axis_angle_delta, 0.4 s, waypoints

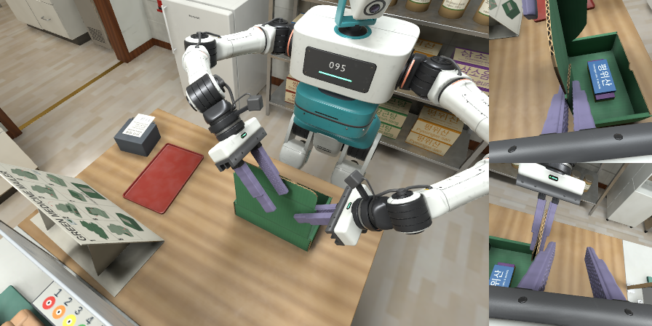R 594 39 1090, 14 70 -70, 98 0 20, 50. L 540 92 975, -1 -71 -71, -100 0 1, 8. Base. Camera 904 176 1620, -52 -36 -77, -53 85 -4

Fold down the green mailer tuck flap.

right position: -3.6 0.1 -1.0; rotation: 0.00 0.99 0.11 10.1
left position: -0.1 0.0 0.0; rotation: 0.42 -0.80 0.44 0.5; gripper: 0.0
base: -0.1 0.0 0.0
